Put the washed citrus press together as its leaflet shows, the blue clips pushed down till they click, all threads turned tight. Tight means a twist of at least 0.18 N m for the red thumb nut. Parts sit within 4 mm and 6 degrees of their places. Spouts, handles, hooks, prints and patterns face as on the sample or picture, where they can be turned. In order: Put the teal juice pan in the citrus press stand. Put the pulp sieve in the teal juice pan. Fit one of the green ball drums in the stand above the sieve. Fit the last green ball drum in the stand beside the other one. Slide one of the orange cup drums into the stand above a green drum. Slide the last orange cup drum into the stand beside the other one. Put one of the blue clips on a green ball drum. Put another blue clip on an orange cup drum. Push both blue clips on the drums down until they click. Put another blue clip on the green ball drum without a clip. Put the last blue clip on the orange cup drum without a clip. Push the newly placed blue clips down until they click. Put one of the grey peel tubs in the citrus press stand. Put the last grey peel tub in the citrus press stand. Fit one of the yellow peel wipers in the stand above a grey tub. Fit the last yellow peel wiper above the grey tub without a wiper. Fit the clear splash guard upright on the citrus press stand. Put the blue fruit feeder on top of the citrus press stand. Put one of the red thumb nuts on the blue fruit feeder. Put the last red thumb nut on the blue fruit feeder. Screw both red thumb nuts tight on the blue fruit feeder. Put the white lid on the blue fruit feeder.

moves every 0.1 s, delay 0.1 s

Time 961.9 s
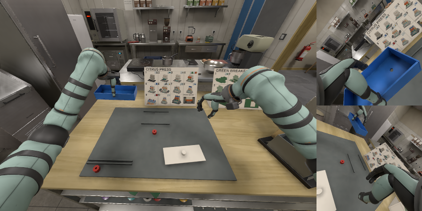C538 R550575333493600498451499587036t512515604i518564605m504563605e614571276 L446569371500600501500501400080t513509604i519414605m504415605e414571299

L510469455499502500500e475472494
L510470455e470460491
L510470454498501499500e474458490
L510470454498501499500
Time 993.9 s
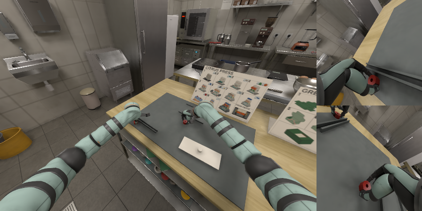C538 R546629371500600500454500589014t513521605i512559606m505536563e586594283 L463629371500600500537500407014t512479605i513442606m505463563e424594292

Rt500502499i500497499 Lt500496499i500505499m500500499
Rt500506498i501493498m500500498 Lt501492497i501508497m500500498
Rt501511497i502489497m500500497 Lt501488496i502511496m500500497
R500494499i502489497 L500494499
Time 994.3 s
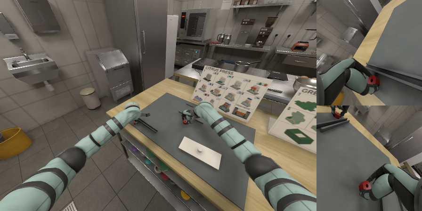C538 R546629371500600500454500589012t513521605i512556605m505537562e586594284 L463629371500600500537500407012t512479605i512444606m505463562e424594292

R499485499t501512497i502489497m500500497 L500485498m500500497e499493504
R500472498500499500500m500500497 L500472498e498489506
R500459496 L499460497500501500500m500500497
R501452491500497500500i501489497m500500497 L499452492500503500500
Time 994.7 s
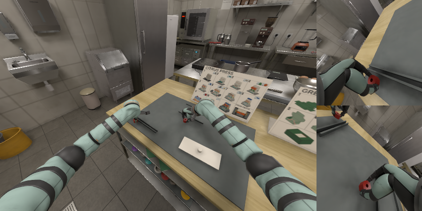C538 R546621370500600500453500588011t513522604i513556605m506537558e588590285 L463621371500600500537500407011t513478604i513444605m505463558e422590293

R502449485500493500500 L498450485499505500500
R503450479499490500500 L497450480499506500500m500500498
R504451475499489500500m500500498 L496451478500507500500e490488503
R504451474500488500500e513482502 L496452476500508500500e490485504
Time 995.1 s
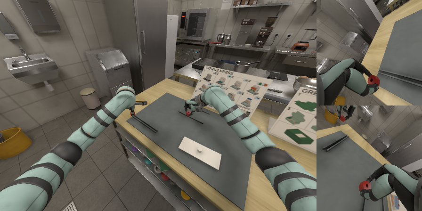C538 R547600363501600501444500583011t513522604i513556605m506537555e595582286 L462600365500600500529500404011t513478604i513444605m505463556e419586295

R503451475500488500500 L496452476499508500500m500500498
R503452475499488500500m500501498 L496451476499508500500e485472507
R504452474499488501500 L497451476500509500500e474455506
R504452474499488501500 L496451476499508500500e471449503
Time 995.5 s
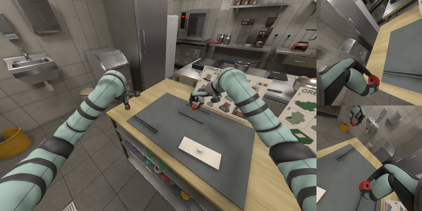C538 R548581354501600501432500573011t513522604i513556605m506537554e600575286 L461581356500600500519500402011t513478604i513444605m505463554e414579296

R504451474499488500500 L496451475499508500500e475448500
R504451474499488500500 L496451475499508500500e480450497
R503451474499488500500 L496451476499508500500
R503452474499488500500 L496451476499508500500
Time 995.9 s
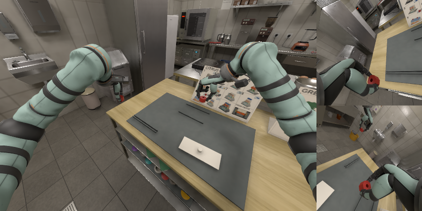C538 R550561343500600501420500559012t513522604i512556605m506538552e606562286 L459561346500600501506501400011t513478604i513444605m505463553e403556296

R504452475499488500500 L496452476499508499500
R504457478500490501500 L497458479499507499500
R503467482500492501500e499480500 L498468484499506500500
R501480489499495500500 L498479490500504500500e498484495
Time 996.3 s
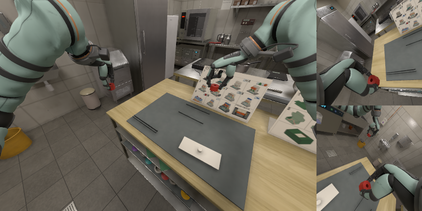C538 R551541333500600501411500545012t513522604i512556605m506538552e609547285 L458541336500600500494500400011t513478604i513444605m505463553e398539293

R500491496499498500500
hold
L500499499
hold
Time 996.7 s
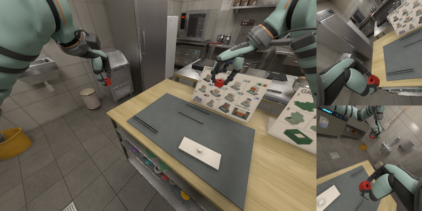C538 R552537331500600500409500541012t513522604i512556605m506538552e608544285 L457537334500600500491500400011t513478604i513444605m505463553e397535292

hold
hold
hold
B497498499
B489493495
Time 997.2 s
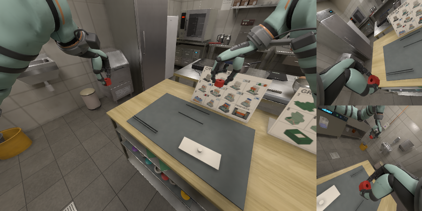C538 R552537331500600500409500541012t513522604i512556605m506538552e608544285 L457536334500600500491500400011t513478604i513444605m505463553e397535291

B478485490
B468478486
B459472483
B453468480
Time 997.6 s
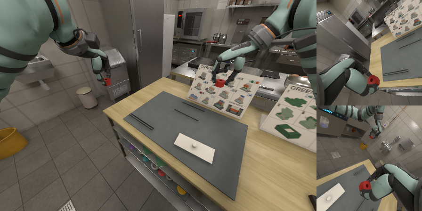C538 R552537329501600500409501541012t513522604i512556605m506538552e610543282 L458537333501600499491500400011t513478604i513444605m505463553e399534289

B450467479
B451468479
B454470480
B460473483
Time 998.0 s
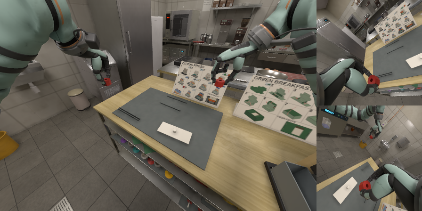C538 R552536331500600500409500541012t513522604i512556605m506538552e607544286 L457536334500600500491500400011t513478604i513444605m505463553e396535292

B469479487
L498500501 B480487491
B491494496
B497493497
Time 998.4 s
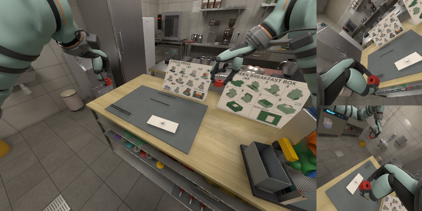C538 R551537332500600501409499541012t513522604i512556605m506538552e606544288 L457536335500600500491500400011t513478604i513444605m505463553e395536294

B497484494
B493471489
B488459484
B485450481
